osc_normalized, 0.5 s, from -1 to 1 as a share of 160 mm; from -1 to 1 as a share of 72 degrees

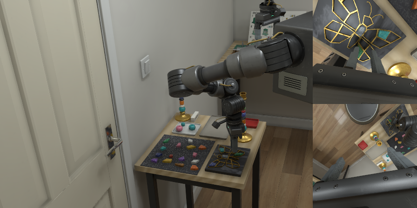R 315 -32 484, 0 0 -100, 0 100 0, 110. L 302 201 50, 0 0 -100, 80 -60 0, 30. Camera -698 1339 989, 73 -54 -42, -62 -78 -9

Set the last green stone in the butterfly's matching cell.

[0.000, 0.000, 0.000, 0.000, 0.000, 0.000, -1.00, 0.678, 0.258, 0.023, 0.001, 0.001, 0.238, 0.46]
